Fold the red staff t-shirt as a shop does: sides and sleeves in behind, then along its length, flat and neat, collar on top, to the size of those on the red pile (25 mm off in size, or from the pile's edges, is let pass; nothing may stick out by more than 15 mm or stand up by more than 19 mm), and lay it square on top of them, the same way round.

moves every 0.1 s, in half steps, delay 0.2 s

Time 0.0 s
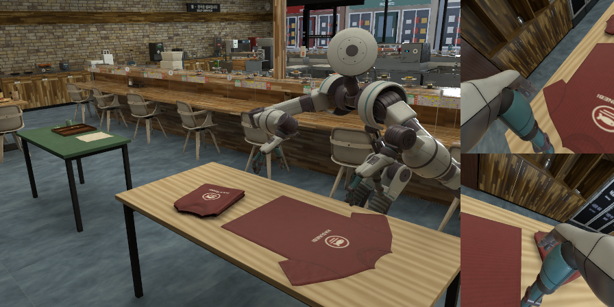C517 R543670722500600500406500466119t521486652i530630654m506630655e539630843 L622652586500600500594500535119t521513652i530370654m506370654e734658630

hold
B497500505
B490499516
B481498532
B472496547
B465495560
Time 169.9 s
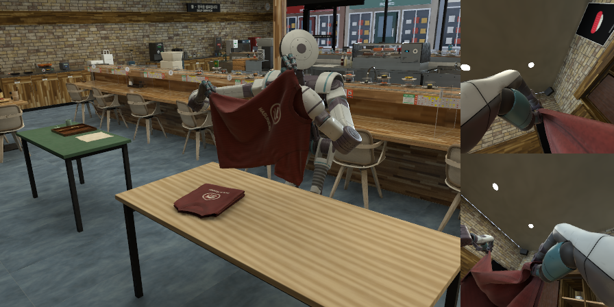C517 R469576792543509410504400492000t522547654i530563655m504557653e458607951 L570545706509514401498599514000t520453653i530436655m508445651e645641732

R462456503507492503500 L507550500503504501500e533530514
R468460502506494501500 L504544499503504501500e531524511
R474466500506496501500 L504538499e525520510
R479472501504496502500 L503532501503502501500
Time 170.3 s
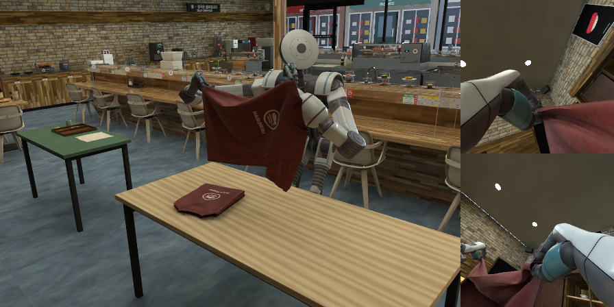C517 R461567793548514413507401487000t522547654i530563655m504557653e457603948 L571556706506516401499599516000t520453653i530436655m508445651e652647735

R484478501 L503522501503502501500
R488484500503498501500 L500516500
R493492500 L500510500
R497496499
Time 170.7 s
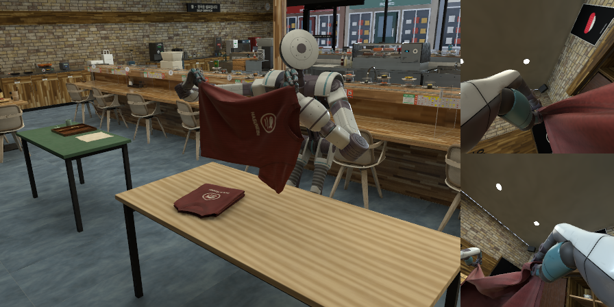C517 R457563793550517415508401485000t522547654i530563655m504557653e456602946 L571562706505518402499598518000t520453653i530436655m508445651e655651737

hold
hold
L500498500500502500500
hold
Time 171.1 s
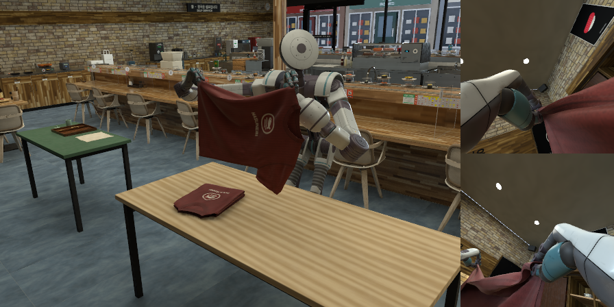C517 R457562793550517415508402485000t522547654i530563655m504557653e456602946 L571562706505518402499598518000t520453653i530436655m508445651e655651737

hold
hold
hold
hold
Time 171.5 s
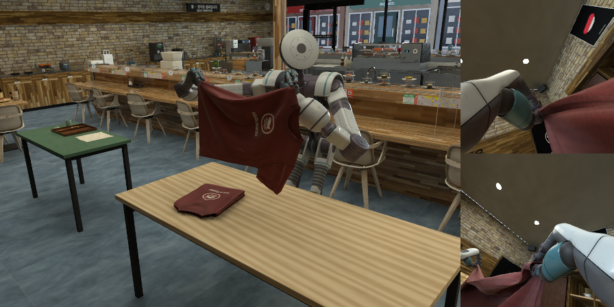C517 R457562793550517415508402485000t522547654i530563655m504557653e456602946 L571562706504518402499598518000t520453653i530436655m508445651e656651737

hold
hold
hold
hold
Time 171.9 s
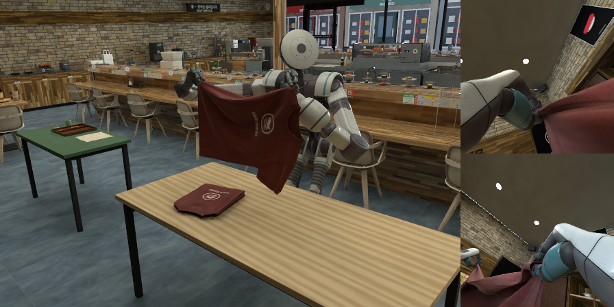C517 R457562793550517415508402485000t522547654i530563655m504557653e456602946 L571562706504518402499598518000t520453653i530436655m508445651e656651737

hold
B500501500
B500503500
B500506499
B501509499
B501512498
B501514498
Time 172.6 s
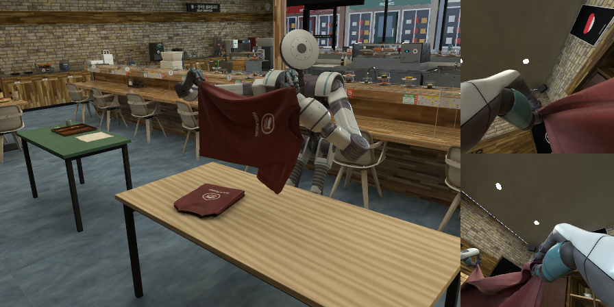C517 R458562792549517415508402485000t522547654i530563655m504557653e458602945 L573562705504518402499598518000t520453653i530436655m508445651e657651735

L502502499 B501516498
B501518498
B501520497
B501523497
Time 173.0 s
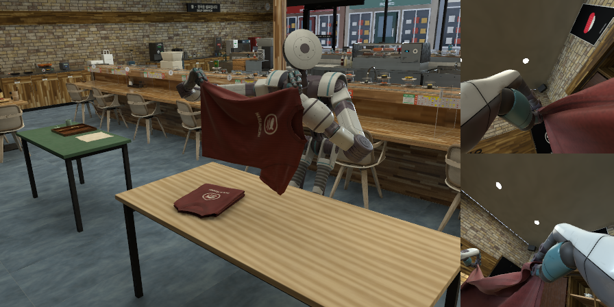C517 R462562789549517415508402485000t522547654i530563655m504557653e463602941 L576562701503518402499598518000t520453653i530436655m508445651e661651731

B501525497
B501527497
B501528496
B502530496
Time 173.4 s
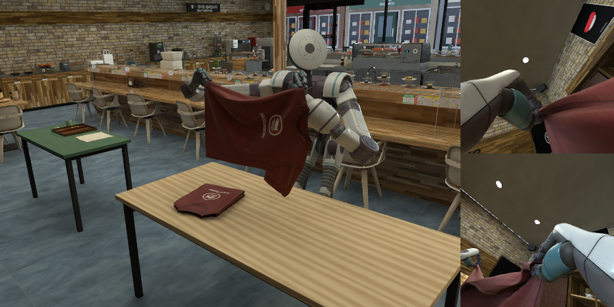C517 R469562784548517414508402485000t522547654i530563655m504557653e471602936 L582562695502518402499598518000t520453653i530436655m508445651e668651724

B502532495
B502533495
B502535495
B502536496
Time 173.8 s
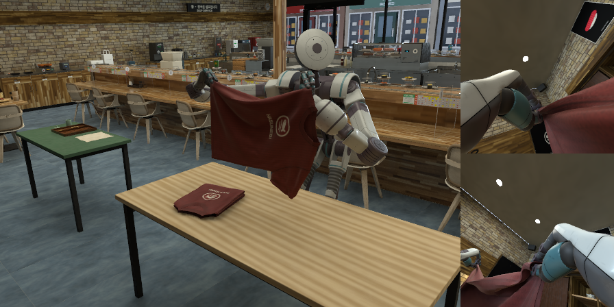C517 R479562777547517413508402484000t522547654i530563655m504557653e482602929 L590562686501518402500598518000t520453653i530436655m508445651e676651714

B502537496
B502538495
B502539494
B502540494
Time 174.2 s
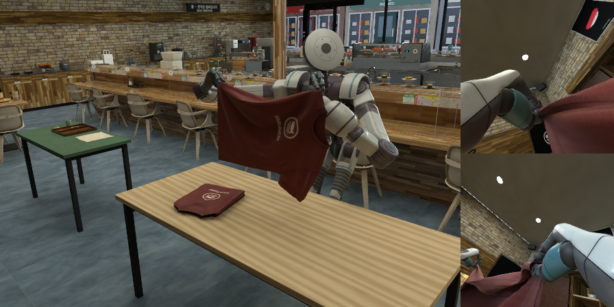C517 R488562769546517413508402484000t522547654i530563655m504557653e495602921 L599562677500518402500598518000t520453653i530436655m508445651e685651703

B502541495
B502541495
B502541495
B502541495
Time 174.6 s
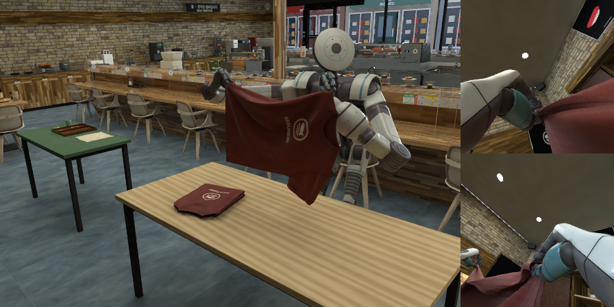C517 R499562760544517412507402484000t522547654i530563655m504557653e509602912 L608562667498518402500598518000t520453653i530436655m508445651e696651691

B502541495
B503541494
B503541494
B502540495
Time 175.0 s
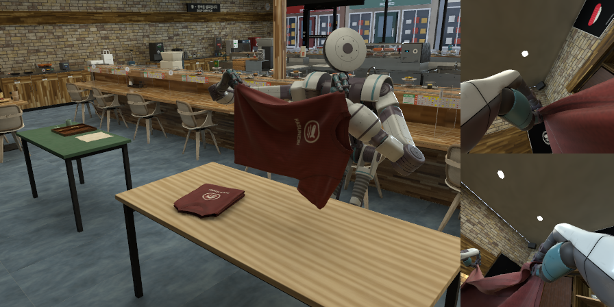C517 R510562751543517411507402484000t522547654i530563655m504557653e522602902 L618562655497518402500598518000t520453653i530436655m508445651e706651678

R500500500 B502539495
L501498502 B502538495
B502538495
B502537495
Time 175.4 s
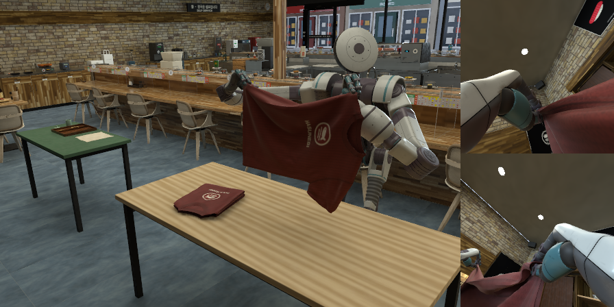C517 R521562741542517411507402484000t522547654i530563655m504557653e535602892 L627562644495518402501598518000t520453653i530436655m508445651e715651666

B502535495
B502534496
B502532496
B501531496
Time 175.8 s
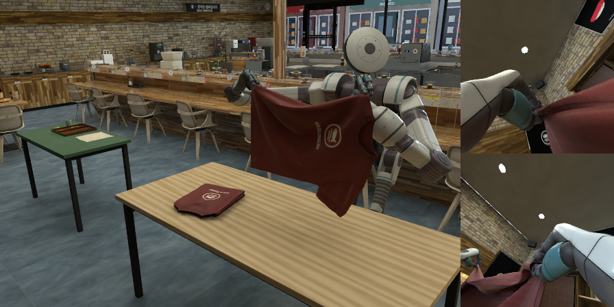C517 R531562733540517410507402484000t522547654i530563655m504557653e547602884 L636562634494518402501598518000t520453653i530436655m508445651e724651655

B501529496
B501527496
B502525496
B502523497
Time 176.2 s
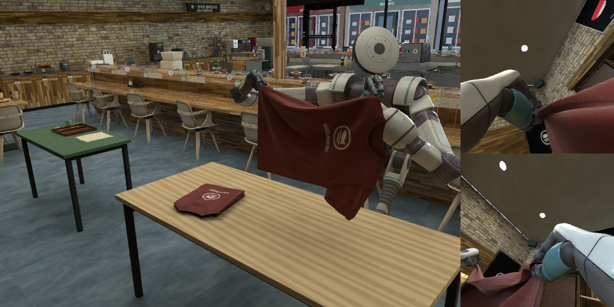C517 R539562725539517410506402484000t522547654i530563655m504557653e556602876 L643562625493518402501598518000t520453653i530436655m508445651e731651645

B501521498
B501519498
B501517498
B501515498
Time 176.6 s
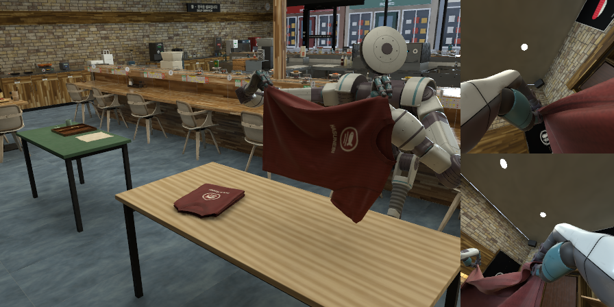C517 R545562720539517409506402484000t522547654i530563655m504557653e563602871 L647562619492518402501598518000t520453653i530436655m508445651e736651639

B500512498
B500509498
B500507499
B500505500
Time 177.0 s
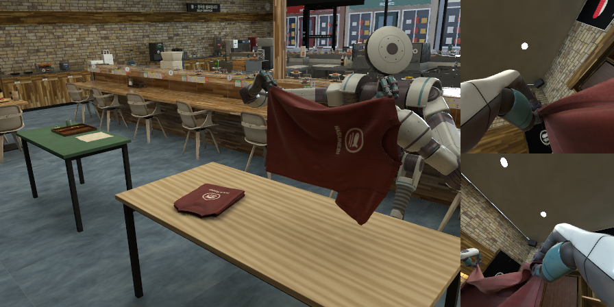C517 R549562716538517409506402484000t522547654i530563655m504557653e567602868 L651562615491518402501598518000t520453653i530436655m508445651e738651634

hold
hold
hold
hold
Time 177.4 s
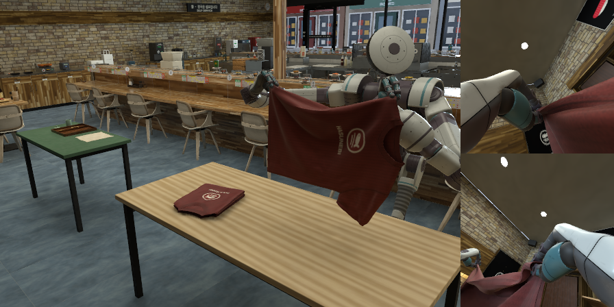C517 R550562715538517409506402484000t522547654i530563655m504557653e568602867 L652562614491518402501598518000t520453653i530436655m508445651e739651634

hold
hold
hold
hold
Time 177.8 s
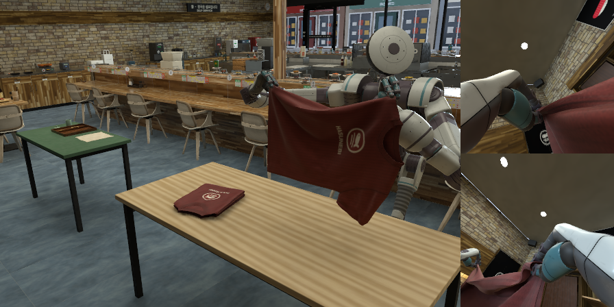C517 R549562716538517409506402484000t522547654i530563655m504557653e568602867 L651562614491518402502598518000t520453653i530436655m508445651e739651634

hold
hold
hold
hold
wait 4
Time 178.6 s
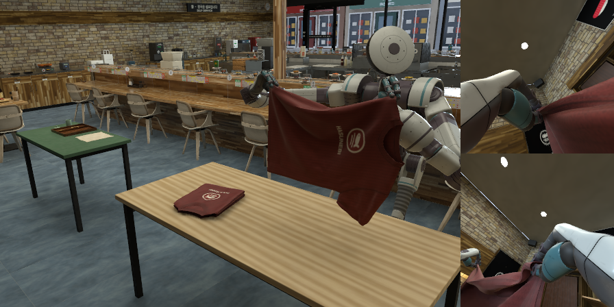C517 R549562716538517409506402484000t522547654i530563655m504557653e568602867 L652562614491518402502598518000t520453653i530436655m508445651e739651634

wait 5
R494500494 L494500494
R487502487500502500500 L487500487500502500500
R479504478500504500500 L479502475
R470504472503506501500 L472504468502502499500
R463504465503508501500 L465504461502504499500e496494498
R457504459501510502500 L459504455500506500500e497492495
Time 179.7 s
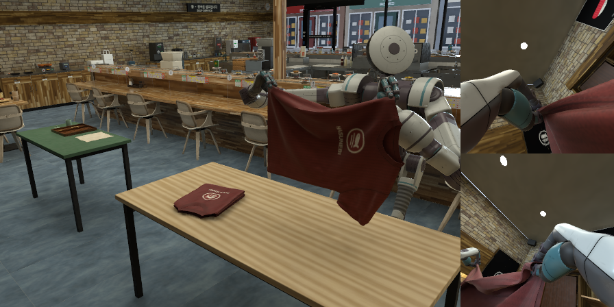C517 R546563712536517408506402484000t522547654i530563655m504557653e566603863 L648563610490518402502598518000t520453653i530436655m508445651e738651634

R449504452500510500500 L452506448500506500500e492492495
R442506444502510499500 L445508441503508501500e486494497
R438504442503512501500 L442506437503508501500e484490498
R438508442503512501500 L442508437502508499500e483490499
